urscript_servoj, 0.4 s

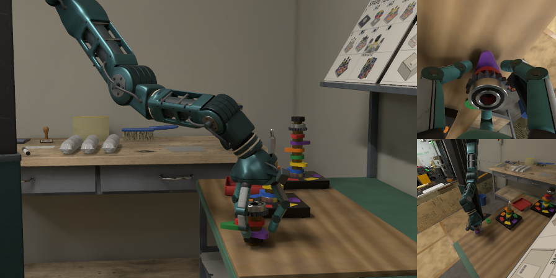R joints 69 39 47 31 -58 128, 333 -500 930, 0 0 -100, -89 46 0, 55, tips 0 -36 152, 31 18 153, -31 18 152. Torso joints 823. Base. Camera -276 -1417 1250, 48 87 -13, 88 -48 0
servoj([1.2028, 0.6798, 0.8248, 0.5391, -1.0088, 2.2367])
rq_move(160)
set_thumb([0.000, -0.036, 0.152])
set_index([0.031, 0.018, 0.153])
set_middle([-0.031, 0.018, 0.152])
set_torso([0.823])
set_base([0.000, 0.000, 0.0000])

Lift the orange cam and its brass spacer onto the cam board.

servoj([1.2033, 0.6559, 1.0592, 0.4869, -1.1929, 2.3513])
rq_move(141)
set_thumb([0.000, -0.041, 0.152])
set_index([0.036, 0.021, 0.153])
set_middle([-0.036, 0.021, 0.152])
set_base([0.000, 0.000, -0.0001])
